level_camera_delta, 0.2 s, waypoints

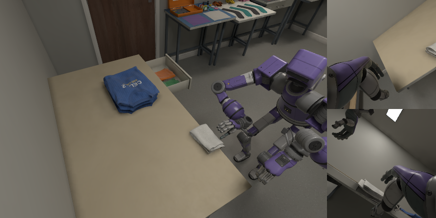R 356 894 645, -83 33 -45, -29 -94 -16, 81, tips 15 -1 124, 21 95 125, 4 95 126, -13 95 122. L 445 764 349, 0 100 -1, 88 0 48, 41, tips 15 -19 124, 21 -74 125, 4 -75 125, -13 -75 122. Base. Camera 1697, 1 73 69, 100 -2 0

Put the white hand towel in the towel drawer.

R496501497499500502501t500500500i500500500m500500500r500500500 L500500500500500500501t500500500i500500500m500500500r500500500
